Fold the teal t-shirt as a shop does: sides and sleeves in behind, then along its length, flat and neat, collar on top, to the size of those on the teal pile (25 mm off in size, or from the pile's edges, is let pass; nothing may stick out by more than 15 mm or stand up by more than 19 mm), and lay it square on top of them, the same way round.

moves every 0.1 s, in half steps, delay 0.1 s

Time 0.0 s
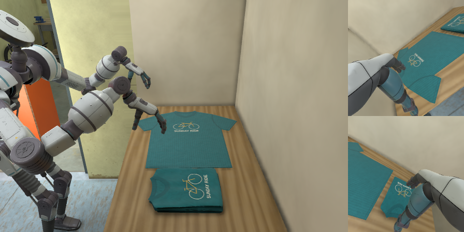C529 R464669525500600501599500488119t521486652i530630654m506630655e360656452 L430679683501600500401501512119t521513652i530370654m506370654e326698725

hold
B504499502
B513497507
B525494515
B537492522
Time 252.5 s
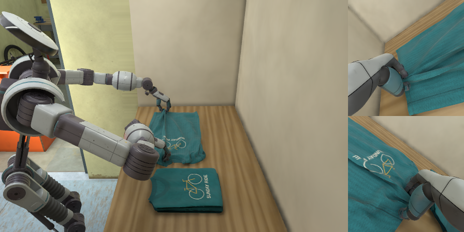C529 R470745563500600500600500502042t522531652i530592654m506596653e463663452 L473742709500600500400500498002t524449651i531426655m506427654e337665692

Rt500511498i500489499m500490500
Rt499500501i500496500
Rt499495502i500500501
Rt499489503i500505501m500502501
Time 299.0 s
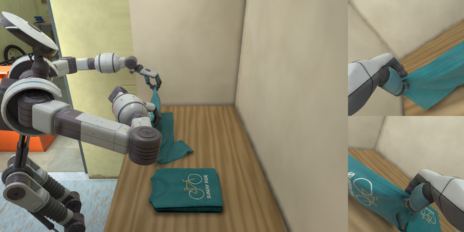C529 R465689567520598504596479519002t523550651i528572654m506572654e468643451 L460694706521598500402521499001t522449651i530426655m506428654e311646700

R540518499500504500500 L539516501
R539520501500504500500 L539520501502500501500
R540524499500504500500 L540524499
R540532499502504501500 L538530498
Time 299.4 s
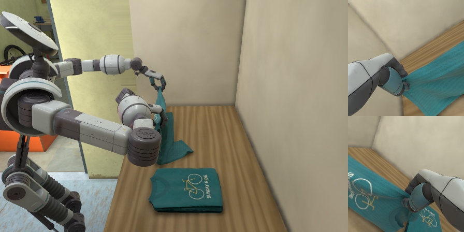C529 R474693567520598503597480516002t522550651i528572654m506572654e467645449 L469697707521598500402521500001t522449651i530426655m506428654e320650699

R539536501502504501500 L536534499499500502500
R538538500500504500500e497508496 L535536501
R538540500500504500500 L535536501
R539538501502504501500 L535538501502498501500
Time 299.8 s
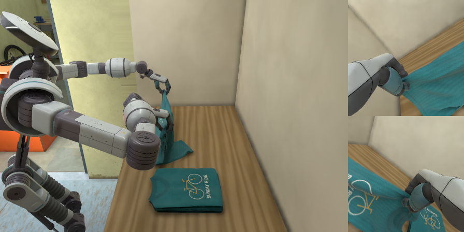C529 R483701567520598502597480513002t522550651i528572654m506572654e466648448 L477705707520598499402520500001t522449651i530426655m506428654e329654697

R538540498501504503500 L536538499
R538536498 L538534500502498501500
R538538500500502500500 L535534501501496503500
R538536500500504500500e498506504 L534532498e539508488
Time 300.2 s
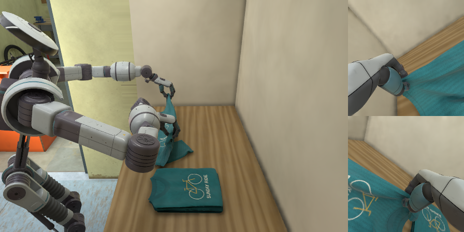C529 R491710567518598502598482511002t522550651i528572654m506572654e465651448 L485713707518598500402518498001t522449651i530427655m506428654e338658694

R536534499 L531530499500498500500
R533532500502502501500 L530530501502496501500
R529536500501502503500 L527534499
R529530500499502502500 L527526499502498501500
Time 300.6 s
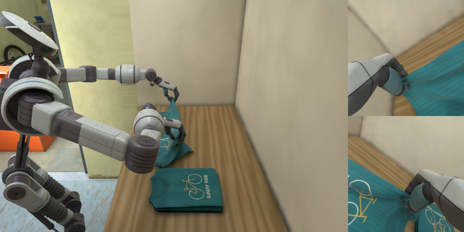C529 R499718567517599502598483509002t522550651i528572654m506572654e465653449 L492720707517599501402517496001t522449651i530427655m506428654e346661690

R527526499 L524524500499498502500
R524524500502502501500 L522522500499498502500
R521522499e501502503 L517520501
R512512499500500500500 L510510498
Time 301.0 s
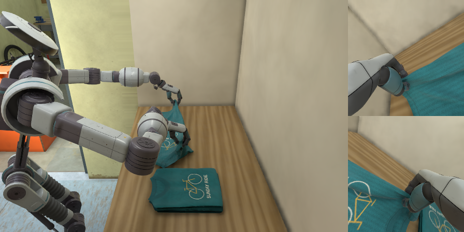C529 R505724567516599501598484507002t522550651i528572654m506572654e465655450 L497725707516599500401516495001t522449651i530427655m506428654e352663687

R503504499 L503504499
hold
hold
hold
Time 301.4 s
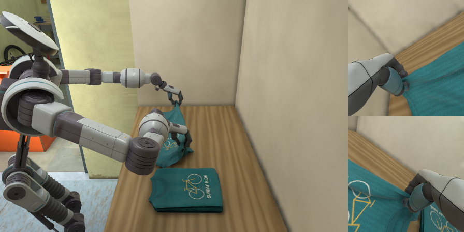C529 R505725567516599501598484507002t522550651i528572654m506572654e465655450 L498726706516599501401516495001t522449651i530427655m506428654e352663687

hold
hold
hold
hold
R506504501 L506504501
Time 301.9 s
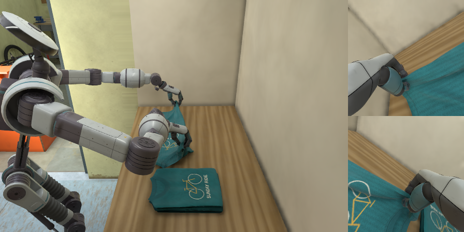C529 R505725567516599501598484507002t522550651i528572654m506572654e465655450 L498726706516599501401516495001t522449651i530427655m506428654e352663687

R515510501499502502500 L515510501
R520516500 L521514499499500502500
R522518501 L523516498501500503500
R522522501 L521518499
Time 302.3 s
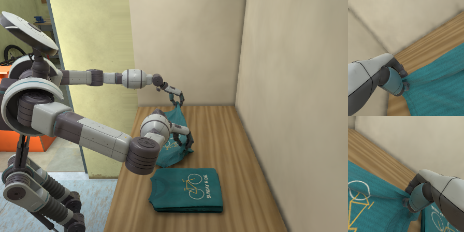C529 R509728568515599500599485507002t522550651i528572654m506572654e465656451 L502729707515599501401515495001t522449652i530427655m506428654e357665685

R523524502502502501500 L521520499
R522528501501502503500 L520524500499500502500
R519530502 L519526498501500503500
R516534503499502502500e501508512 L514528498501498503500
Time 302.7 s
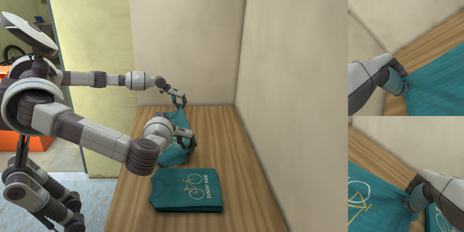C529 R514734568514599501599486506002t522550651i528572654m506572654e465658453 L506734706514599501401514495001t522449652i530427655m506428654e364667680

R514534504501502503500 L512528497501498503500
R510528502501502503500 L510526498501500503500
R506526501 L509522495501500503500
R505524503499502502500 L505518498501500503500
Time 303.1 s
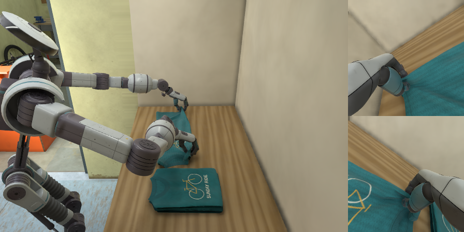C529 R516741568512599500599488504002t522550651i528572654m506572654e465661455 L508740706512599501401512494001t522449652i530427655m506428654e368669677

R503520504t503525490 L503516499
L500512500e505498498
Rm500491496
R500500500502500501500
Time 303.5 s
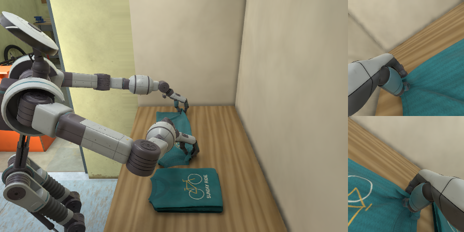C529 R517743569511599500599489504002t522550652i528572654m506572654e465662457 L509742705511599501401511494001t522449652i530427655m506428654e369668676

Rt503525489i501481493 L498500499499500502500
R501500498500500500500
L502500501
Rm501490496
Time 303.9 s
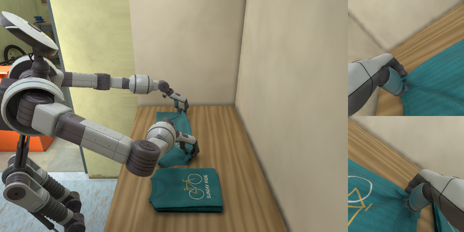C529 R517743569511599500599489504002t523550652i529572655m505572654e465662456 L508742705510599501401510494001t522449652i530427655m506428654e370668676

hold
L500498500
R496490500i500480492 L497490501
R492480498501498498500t502526489 L492482503501500498500
